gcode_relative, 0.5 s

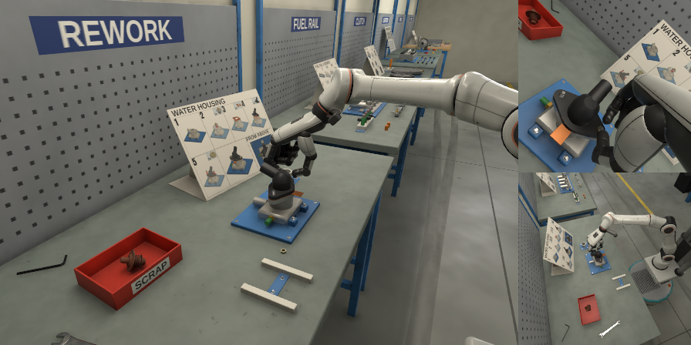R 684 -198 982, -1 1 -100, 98 21 -1, 4, tips 24 49 155, 26 85 157, 9 62 105, -14 57 94, -30 55 84. Base. Camera 349 588 1396, 44 -79 -43, -88 -48 0

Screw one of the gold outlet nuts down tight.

G91 G1 X0.0 Y-0.1 Z-4.6 A0.0 B0.0 C0.0 S0.0
M100 (thumb) 0.4 1.1 0.2
M100 (index) 1.1 -9.8 0.3
